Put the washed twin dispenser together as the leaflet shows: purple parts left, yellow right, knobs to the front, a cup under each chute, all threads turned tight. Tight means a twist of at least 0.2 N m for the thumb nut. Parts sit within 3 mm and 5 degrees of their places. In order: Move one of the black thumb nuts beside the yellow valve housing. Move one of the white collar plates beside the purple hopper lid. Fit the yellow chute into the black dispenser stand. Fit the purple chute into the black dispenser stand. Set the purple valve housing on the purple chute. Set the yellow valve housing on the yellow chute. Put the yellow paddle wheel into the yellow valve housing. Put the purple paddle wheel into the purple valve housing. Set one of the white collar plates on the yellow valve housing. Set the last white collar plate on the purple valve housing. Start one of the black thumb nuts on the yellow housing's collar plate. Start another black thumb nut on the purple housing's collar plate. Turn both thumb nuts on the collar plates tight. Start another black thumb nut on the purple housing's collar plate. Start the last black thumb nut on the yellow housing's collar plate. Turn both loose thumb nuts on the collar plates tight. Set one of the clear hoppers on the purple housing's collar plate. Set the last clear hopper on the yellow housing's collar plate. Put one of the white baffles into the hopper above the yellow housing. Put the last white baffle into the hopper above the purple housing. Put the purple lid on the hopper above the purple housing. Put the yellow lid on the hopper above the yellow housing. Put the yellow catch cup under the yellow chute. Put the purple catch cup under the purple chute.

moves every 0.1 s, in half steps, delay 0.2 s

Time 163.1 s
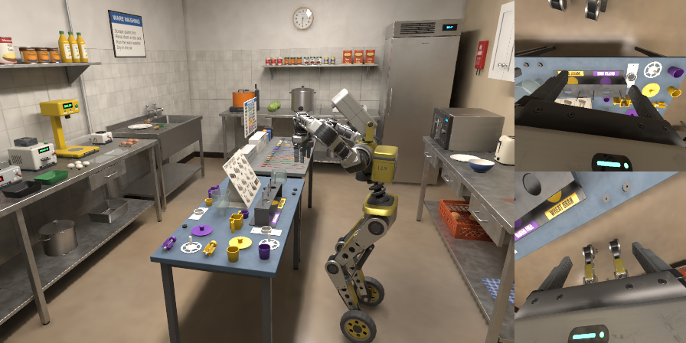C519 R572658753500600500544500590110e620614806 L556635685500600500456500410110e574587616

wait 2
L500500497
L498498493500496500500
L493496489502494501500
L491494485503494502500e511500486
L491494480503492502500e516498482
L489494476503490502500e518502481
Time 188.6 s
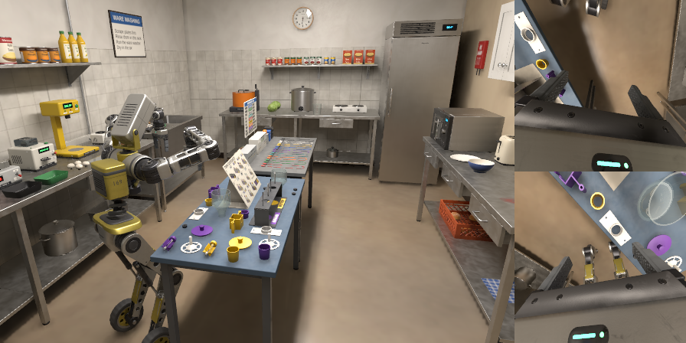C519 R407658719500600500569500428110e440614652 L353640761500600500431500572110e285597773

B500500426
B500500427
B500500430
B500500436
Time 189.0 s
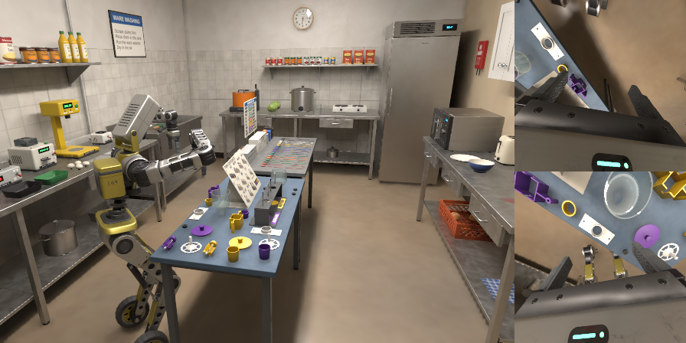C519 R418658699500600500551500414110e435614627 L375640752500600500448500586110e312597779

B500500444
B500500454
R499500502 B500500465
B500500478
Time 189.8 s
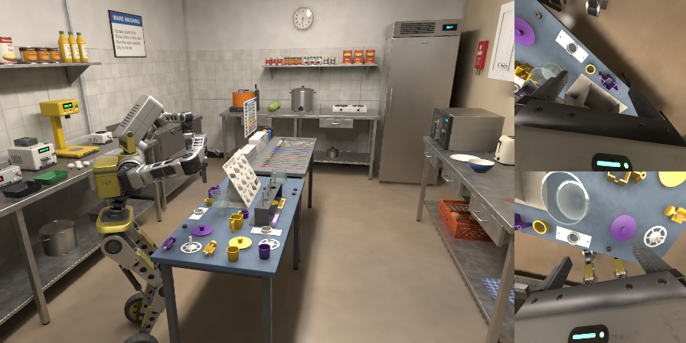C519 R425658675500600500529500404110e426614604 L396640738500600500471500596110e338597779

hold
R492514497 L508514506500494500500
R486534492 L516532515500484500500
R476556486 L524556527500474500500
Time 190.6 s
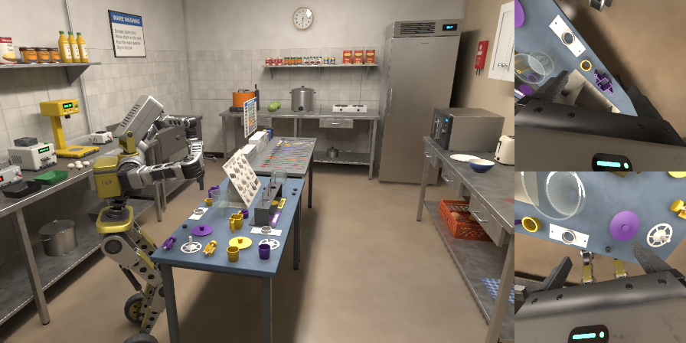C519 R419672672500600500529500404084e427623600 L402653744500600500451500587086e341603782

R450598476 L544588545501452498500e527526501
R449596477 L544588545501452498500e530528501
R451592479 L544588545501454498500e533538500
R457582484 L544588545500456500500e536548500
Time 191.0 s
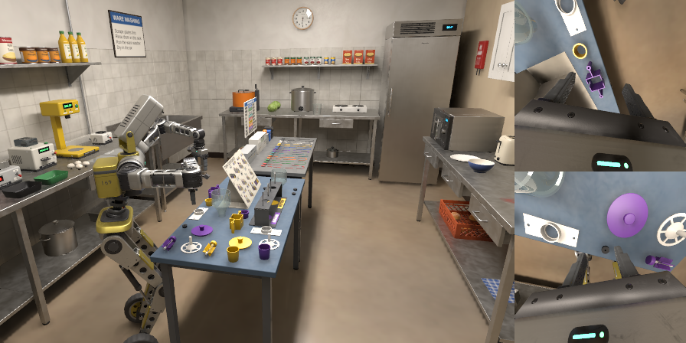C519 R408694667500600500529500404051e427633598 L412673754500600500423500564086e347608782

R464568487 L544588545500456500500
R476550491 L539580541501462498500
R487534494 L532570533501470498500
R494518498 L523552523500480497500
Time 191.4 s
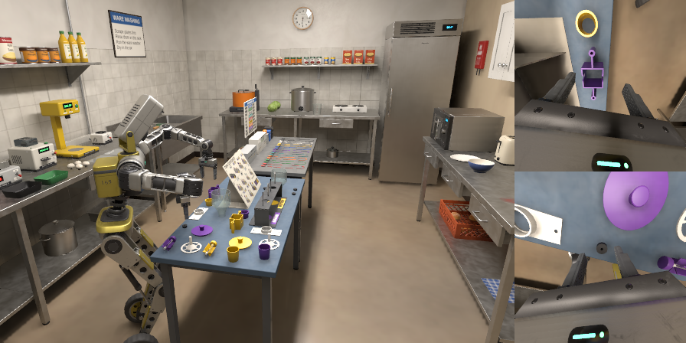C519 R399711663500600500529500404051e427642598 L421692764499600500407499536086e355618781

L514536514500488497500
L506518505
L502506501500498500500
L500500500
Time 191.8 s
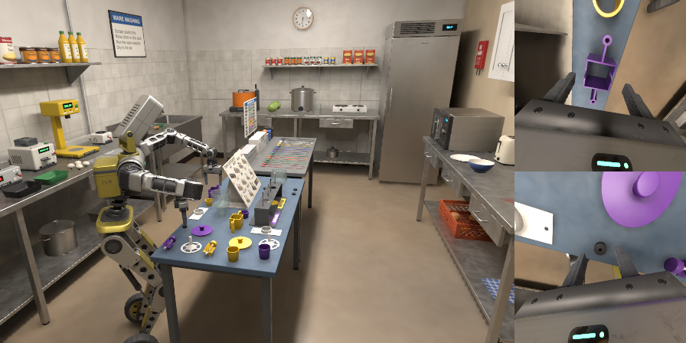C519 R398714663500600500529500404051e426644599 L425703769500600500403500523086e359623780

hold
hold
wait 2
R500510500 L501512498
R498520499 L501526498500502500500
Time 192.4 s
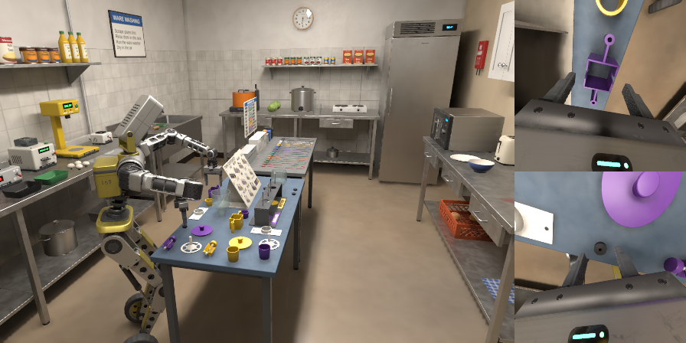C519 R398714663500600500529500404051e426644599 L425703769500600500402500522086e359623780

R497530500 L501538498
R497534500 L500542500e512514494
R500530500 L502538501
R501522498 L500530500
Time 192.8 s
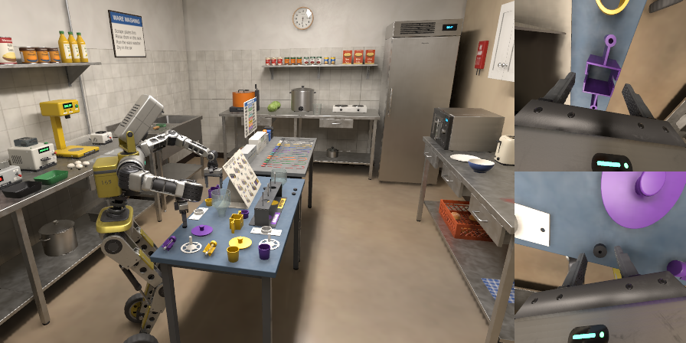C519 R398719663500600500529500404051e426647599 L425709768500600500403500523086e361626779

R500512500 L500516500
L500504500
L500500500
R500500500500502500460 L500500500501500498460
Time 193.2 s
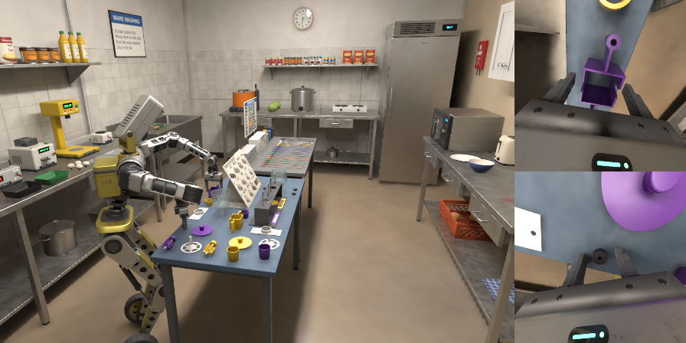C519 R398723663500600500529500404051e425649599 L426715769500600500403500523086e362628779

R500500500500502500460 L500500500501500498460
R500500500500500500467 L500500500500500500460
L499500502500500500490
L500500500502500501490
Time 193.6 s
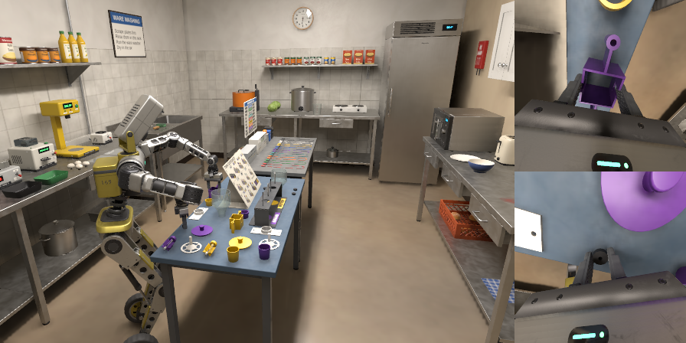C519 R398723663500600500528500404026e425649599 L426715769501600500403500523060e362628779

L500500500502500501490
L500500500500500500500
hold
hold
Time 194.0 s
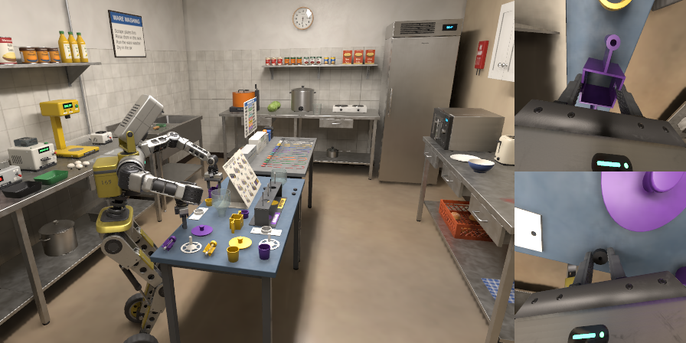C519 R398723663500600500528500404026e425649599 L426715769500600500403500523060e362628779

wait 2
R500482500 L500484500
R504464495 L496466499
R519452482 L478452495e472484516
R540450465 L459450490e452488526
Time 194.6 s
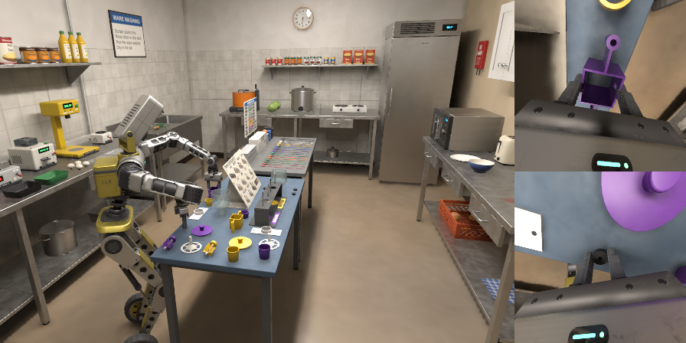C519 R398720663500600500528500404026e426647598 L425712769500600500403500523060e360626779

R561452446 L443458488e443484526
R575456432 L434472486
R580462425 L445486489
R580468425 L464496494
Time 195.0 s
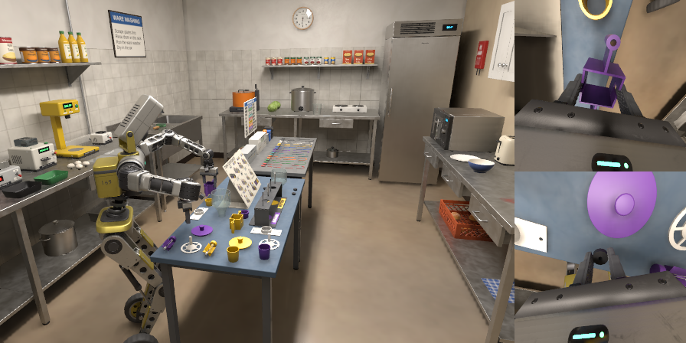C519 R408710654500600500529500404026e423638582 L416703767501600501403501523060e348623785

R572476432 L482500496
R562480442e470482451
R545488456e479486468
R530496472e488494483
